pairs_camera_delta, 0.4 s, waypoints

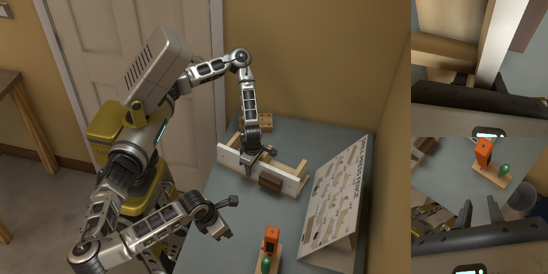R 58 271 1298, 42 46 78, 47 62 -62, 31. L 184 131 1778, 5 69 73, -55 63 -55, 36. Base. Camera 1445, -5 -69 -73

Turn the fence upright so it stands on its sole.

R: position x=+0 y=+0 z=+0 | L: position x=-2 y=-7 z=-6 rotation rx=+0.4 ry=+0.2 rz=-0.3 | base forward=+0 left=+0 turn_left=+0.0
